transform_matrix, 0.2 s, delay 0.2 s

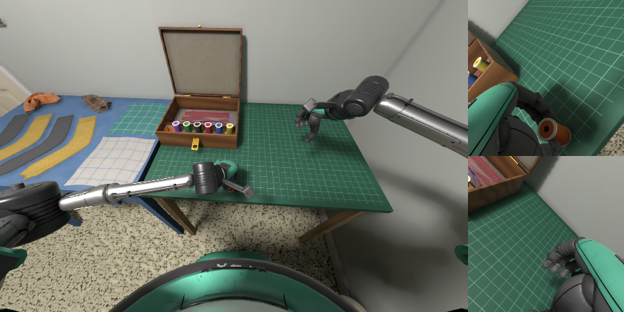R 504 -239 174, 1 0 -100, 99 14 1, 60, tips 15 9 124, 21 84 125, 4 85 126, -13 85 122, -28 87 110. L 377 13 40, 0 1 -100, -92 38 0, 21, tips 14 -27 124, 24 -64 126, 6 -63 125, -10 -40 60, -21 -40 54. Base. Head 0 48. Camera 109 0 546, 61 0 -79, 0 -100 0
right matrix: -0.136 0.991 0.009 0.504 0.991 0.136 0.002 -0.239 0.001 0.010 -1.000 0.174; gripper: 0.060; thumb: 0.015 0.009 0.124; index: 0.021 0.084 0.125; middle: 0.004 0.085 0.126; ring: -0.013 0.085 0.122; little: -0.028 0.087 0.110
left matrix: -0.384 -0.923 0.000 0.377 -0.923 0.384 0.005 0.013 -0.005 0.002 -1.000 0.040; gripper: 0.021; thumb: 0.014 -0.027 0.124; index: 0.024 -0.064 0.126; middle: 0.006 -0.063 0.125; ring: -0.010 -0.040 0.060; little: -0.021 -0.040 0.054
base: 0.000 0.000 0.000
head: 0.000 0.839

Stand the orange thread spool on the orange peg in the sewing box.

right matrix: -0.136 0.991 0.010 0.504 0.991 0.136 0.002 -0.239 0.001 0.010 -1.000 0.174; index: 0.021 0.085 0.125; ring: -0.012 0.085 0.122
left matrix: -0.384 -0.923 0.000 0.376 -0.923 0.384 0.005 0.013 -0.005 0.002 -1.000 0.043; gripper: 0.006; thumb: 0.017 -0.045 0.119; index: 0.022 -0.053 0.123; middle: 0.006 -0.056 0.122; ring: -0.010 -0.041 0.057; little: -0.021 -0.041 0.052
